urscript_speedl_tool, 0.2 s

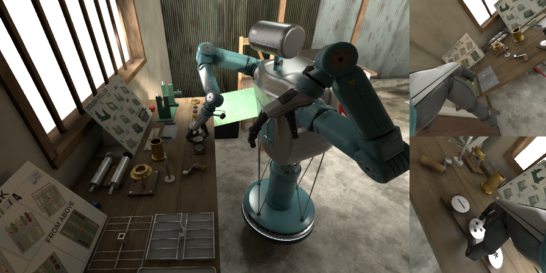R -70 632 900, 0 100 0, -92 0 -40, 35, tips 15 13 111, 15 81 112, 6 43 74. L 162 336 474, 0 100 0, 99 0 15, 96, tips 15 12 123, 21 -106 124, 4 -106 125. Base. Camera 642, -3 56 83, 100 6 0

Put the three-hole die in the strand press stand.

speedl(in_tool([0.000, 0.000, 0.000, 0.00, 0.00, 0.00]), a=5) # right
rq_move(188) # right
set_thumb([0.010, 0.040, -0.020]) # right
set_index([0.010, -0.039, -0.020]) # right
set_middle([0.000, 0.000, 0.000]) # right
speedl(in_tool([0.000, 0.000, 0.000, 0.00, 0.00, 0.00]), a=5) # left
rq_move(0) # left
set_thumb([0.000, 0.000, 0.000]) # left
set_index([0.000, 0.000, 0.000]) # left
set_middle([0.000, 0.000, 0.000]) # left
set_base([0.000, 0.000, 0.00])
